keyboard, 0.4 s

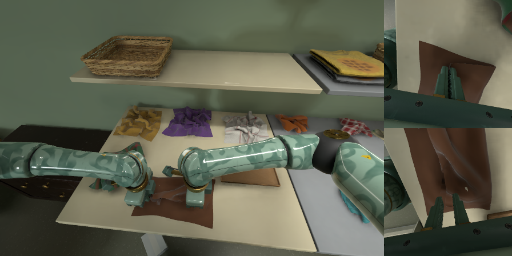R 12 525 184, 0 100 0, 9 0 100, 19. L -163 563 200, 1 100 1, 10 -1 100, 3. Base. Head 6 46. Camera 1406, 0 72 70, 100 0 0

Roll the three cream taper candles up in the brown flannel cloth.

L> r1 z6
